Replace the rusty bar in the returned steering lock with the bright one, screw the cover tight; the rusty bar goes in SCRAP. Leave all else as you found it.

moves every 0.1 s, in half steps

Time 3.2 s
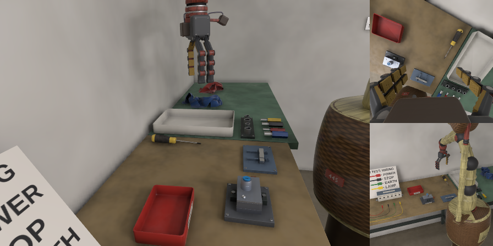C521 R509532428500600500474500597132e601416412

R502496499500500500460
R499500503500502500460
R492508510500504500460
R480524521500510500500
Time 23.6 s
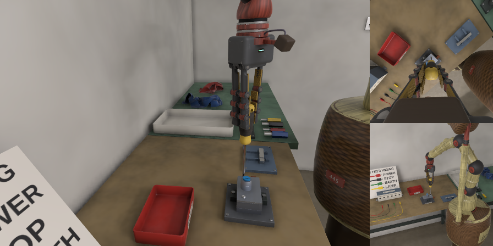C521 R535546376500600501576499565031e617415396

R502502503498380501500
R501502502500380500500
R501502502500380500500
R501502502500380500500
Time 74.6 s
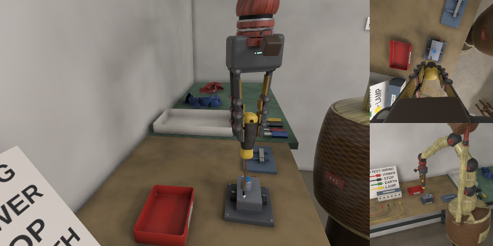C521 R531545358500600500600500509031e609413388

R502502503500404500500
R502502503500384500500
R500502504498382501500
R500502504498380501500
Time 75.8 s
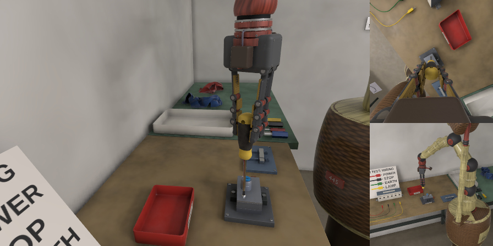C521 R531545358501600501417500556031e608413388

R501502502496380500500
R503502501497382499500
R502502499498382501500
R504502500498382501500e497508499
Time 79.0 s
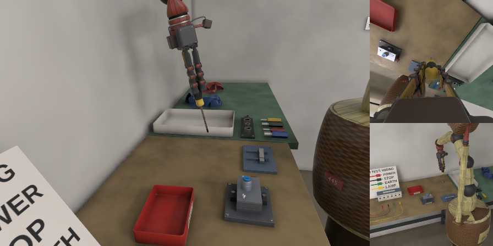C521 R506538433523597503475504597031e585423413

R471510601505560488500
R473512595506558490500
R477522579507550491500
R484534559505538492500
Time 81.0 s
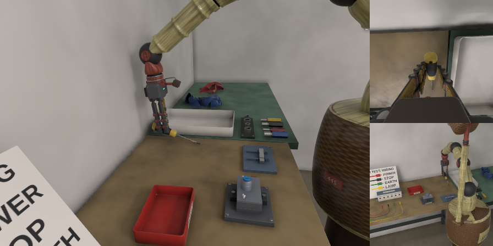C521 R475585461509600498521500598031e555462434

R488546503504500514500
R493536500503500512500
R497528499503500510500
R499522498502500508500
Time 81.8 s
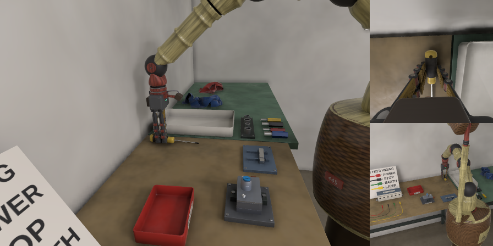C521 R473594461501600500521500598031e555466434

R502498499500500500500
hold
hold
hold
R502498499500500500515
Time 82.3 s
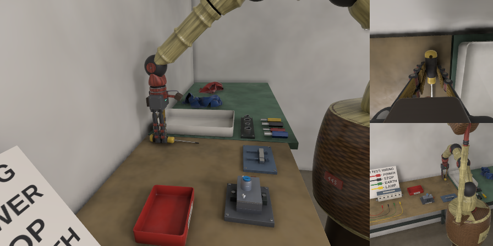C521 R473594461501600500521500598031e555465434

hold
hold
hold
hold
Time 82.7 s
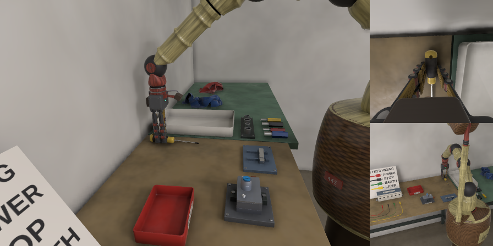C521 R473595461501600500521500598034e555466434

hold
hold
hold
hold
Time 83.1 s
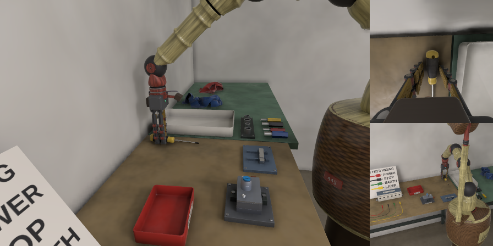C521 R473595461501600500521500598046e555466434

hold
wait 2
R502494496501502502500
hold
hold
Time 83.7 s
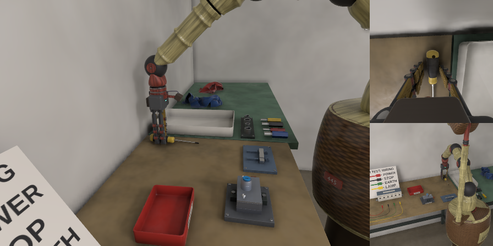C521 R473594461500600500522500598046e555465434

hold
R502492499
R503484498
R503464498
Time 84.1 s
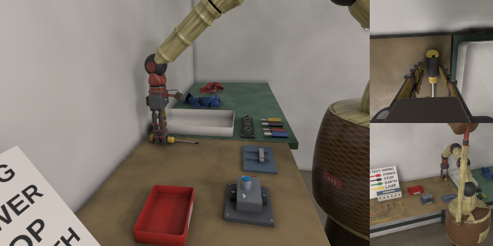C521 R473593461500600500522500598046e555464434

R503444498
R504424495e507462496
R508414490500500500488
R514418477
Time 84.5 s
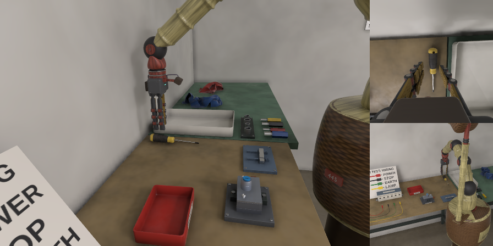C521 R473577460499600500522500598046e559454432

R531440458
R541458436
R551474418
R560488409
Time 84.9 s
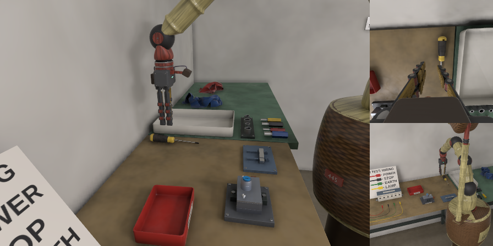C521 R483570446499600501522500598034e566443425

R563492407
R563494407
R563496407
R562494405
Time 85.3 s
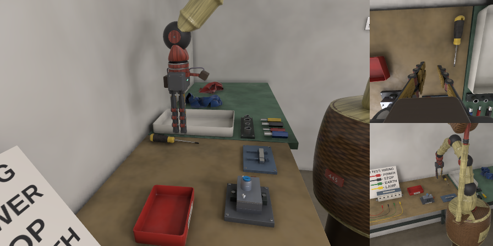C521 R496570426500600501522499598034e574433415

R564494404
R562494405
R563494407
R562494405
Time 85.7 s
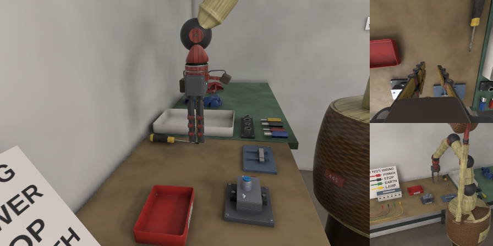C521 R507569409500600501522499598034e583427406

R562496405
R562496405
R563494407
R561494408
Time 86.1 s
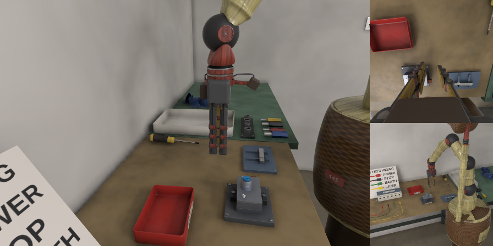C521 R522569386500600501522499598034e591422397

R560496409
R556504418
R547510430
R533518450
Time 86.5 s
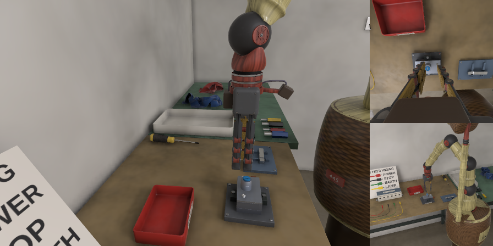C521 R533571370500600501522499598034e597421389

R521522469
R511520487
R505516497
hold
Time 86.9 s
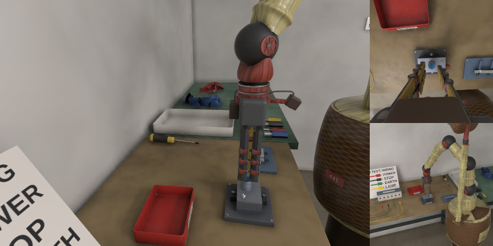C521 R535575366500600501522499598034e595422386

R501500502
hold
hold
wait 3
R500498504
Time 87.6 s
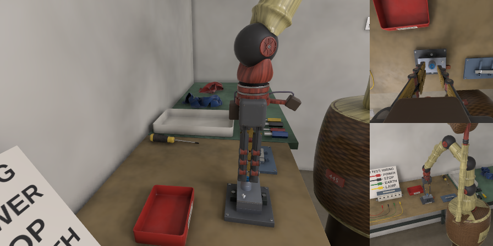C521 R535575366500600500522500598034e595423386

R501498506
hold
hold
hold
R501504502
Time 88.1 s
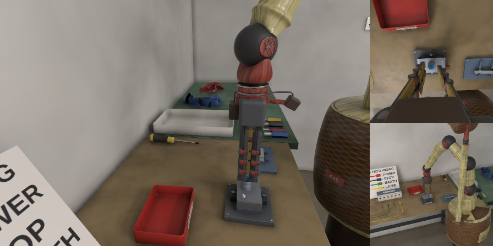C521 R534575367500600500522500598034e595423386

R500510504
R501520506
R501524506
R503526505
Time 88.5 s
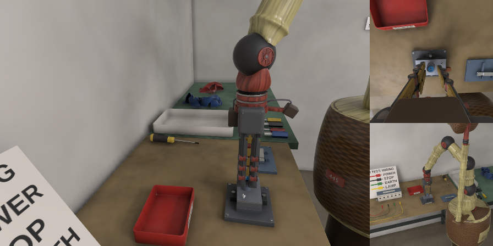C521 R534580367500600500522500598034e592425386

R502522503
R502516503
R502508503
R501502502
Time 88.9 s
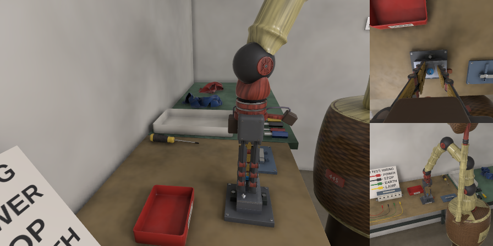C521 R534584368500600500522500598034e590427385

hold
R501496502498498501466
hold
R502498503500500500500
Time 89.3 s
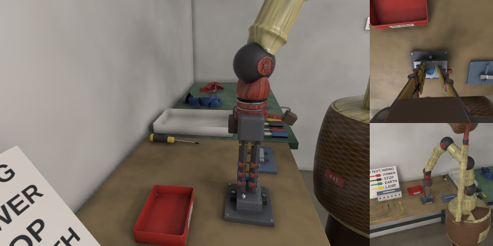C521 R534584368500600500521500598034e590427385

hold
hold
R501496502
hold
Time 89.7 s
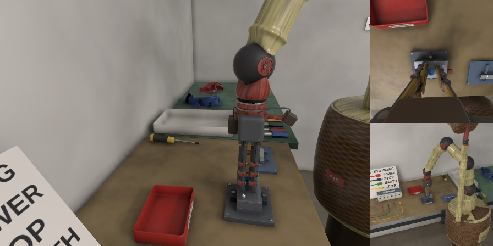C521 R534584367500600500521500598025e589427385

hold
hold
hold
hold
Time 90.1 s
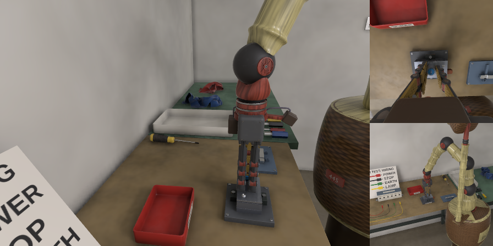C521 R534584368500600500521500598024e589427385

hold
R502492503
R502488503
R501480502
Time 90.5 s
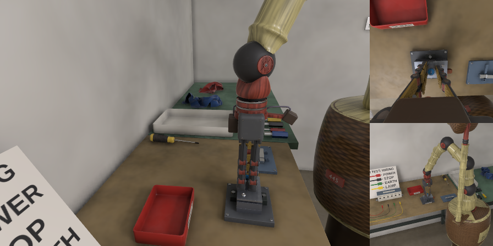C521 R534583368500600500521500598024e590427385

R499472503
R497466507
R489464513
R471468529
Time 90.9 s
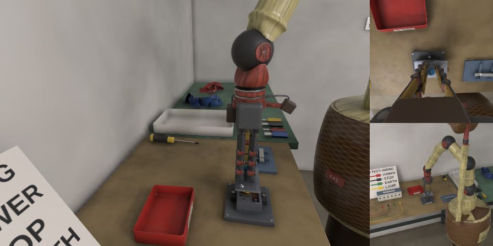C521 R533577369500600500521500598024e593424387

R451476543
R434488558
R428500564
R438512556
